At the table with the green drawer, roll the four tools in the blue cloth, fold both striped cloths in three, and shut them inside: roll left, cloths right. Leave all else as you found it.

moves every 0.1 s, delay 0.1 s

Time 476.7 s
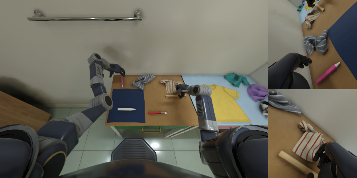C555 R593658343500600500498500600017t517524606i517570608m506544574r490540566l478539559e590627243 L467644381497597525401500486096t515512623i521394624m504394625r487393622l472396602e460608297 E500554

R499512501
R499513500
R500513500
R500511500
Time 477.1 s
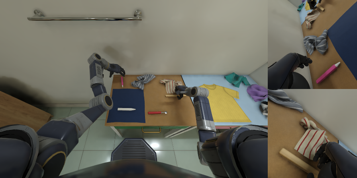C555 R593664344500600500498500600017t517524606i517570608m506544574r490540566l478539559e588628242 L467644381497597525401500486096t515512623i521394624m504394625r487393622l472396602e460608297 E500554

R500509500
R500507500
R499506499
R499505499
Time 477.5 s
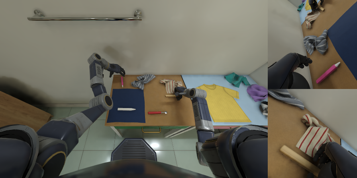C555 R593669344500600500498500600017t517524606i517570608m506544574r490540566l478539559e587628242 L467644381497597525401500486096t515512623i521394624m504394625r487393622l472396602e460608297 E500554

R500504499
hold
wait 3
Rt501504500i501496500
Rt501505500i501495500
